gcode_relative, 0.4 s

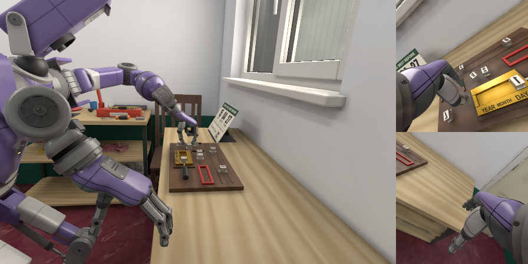R 440 -310 108, 0 0 -100, 100 0 0, 96, tips 15 -12 123, 21 106 124, 4 106 125, -13 107 122. L 545 253 72, 0 0 -100, -99 -16 0, 14, tips 15 -26 124, 16 -67 125, 6 -44 74, -10 -40 66. Camera 528 -614 372, 7 96 -28, 100 -6 4

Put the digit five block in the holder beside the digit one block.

T2 G91 G1 X4.6 Y39.1 Z1.1 A-0.2 B0.0 C1.5 S14.2
